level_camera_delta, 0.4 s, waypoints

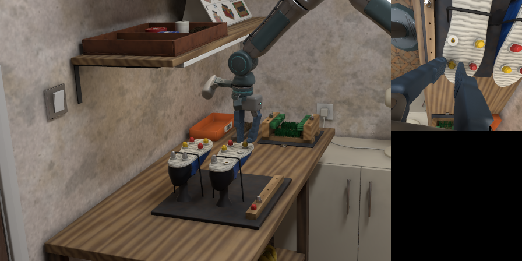R 120 557 1746, -4 100 4, -83 -5 55, 23. Camera 1557, -1 29 96, 100 5 0

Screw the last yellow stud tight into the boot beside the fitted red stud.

R499500491499394501500
